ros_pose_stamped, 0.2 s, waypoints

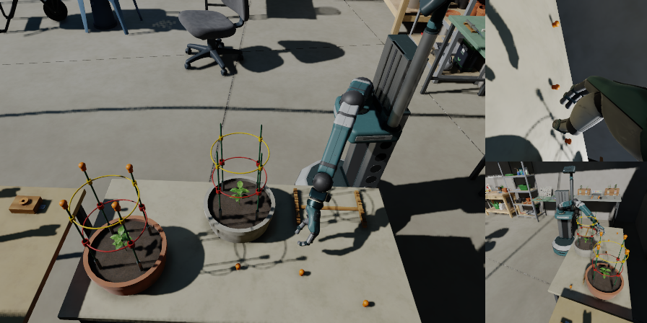R 463 665 734, 53 4 -85, -9 100 -1, 34, tips 15 22 125, 24 71 126, 7 71 125. Base. Camera 770 1387 1911, -7 -70 -71, -100 8 2
pose: {position: {x: 0.4629, y: 0.6645, z: 0.7338}, orientation: {x: -0.044, y: 0.960, z: 0.009, w: 0.277}}
gripper: {position: 0.0340}
thumb: {thumb_x: 0.0147, thumb_y: 0.0221, thumb_z: 0.1246}
index: {index_x: 0.0238, index_y: 0.0710, index_z: 0.1256}
middle: {middle_x: 0.0068, middle_y: 0.0713, middle_z: 0.1252}
base: {forward: 0.0000, left: 0.0000, turn_left: 0.000}

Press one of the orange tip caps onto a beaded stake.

pose: {position: {x: 0.4632, y: 0.6656, z: 0.7326}, orientation: {x: -0.043, y: 0.960, z: 0.009, w: 0.276}}
gripper: {position: 0.0346}
thumb: {thumb_x: 0.0148, thumb_y: 0.0219, thumb_z: 0.1246}
index: {index_x: 0.0238, index_y: 0.0714, index_z: 0.1258}
middle: {middle_x: 0.0068, middle_y: 0.0718, middle_z: 0.1260}
base: {forward: 0.0439, left: 0.0018, turn_left: 0.087}
